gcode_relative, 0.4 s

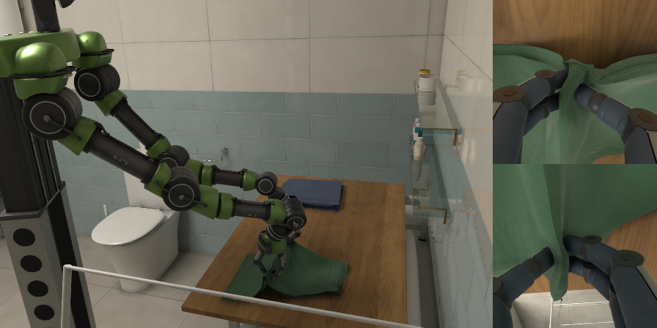R 628 -136 84, 2 -1 -100, 93 -37 2, 4, tips 0 -24 143, 12 -3 144, -12 -3 144. L 702 52 86, -1 1 -100, 91 -40 -2, 0, tips 0 5 141, 12 -8 146, -12 -11 144. Base. Camera 490 -1290 909, 6 93 -35, 100 -8 -5

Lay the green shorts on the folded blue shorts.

T1 G91 G1 X0.1 Y-0.2 Z34.7 A0.0 B0.0 C0.0 S0.0
T2 G91 G1 X0.4 Y0.3 Z34.9
